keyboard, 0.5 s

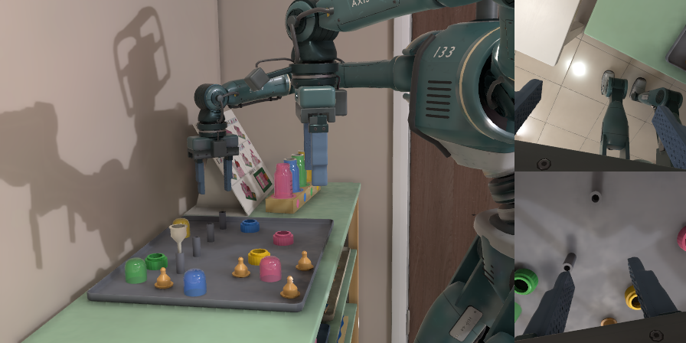R -109 316 1493, 0 100 0, 91 0 42, 54. L 78 175 932, 0 100 0, -1 0 100, 110. Base. Camera 468, -1 19 98, 100 3 0

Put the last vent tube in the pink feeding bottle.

R> a47 f7 s107
